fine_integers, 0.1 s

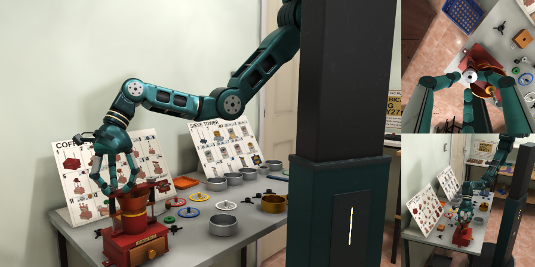R 21 559 210, 0 0 -100, 56 -83 0, 36, tips 0 -26 152, 23 13 153, -22 13 153. Base. Camera -767 576 481, 94 -29 -18, -30 -95 -2
2087,55939,21015,30042,9183,17,3554,0,-2552,15238,2333,1347,15319,-2230,1287,15252,0,0,0

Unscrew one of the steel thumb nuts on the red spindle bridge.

3070,57063,21074,30049,9207,-44,3489,0,-2568,15190,2223,1270,15247,-2166,1197,15206,-24,0,1
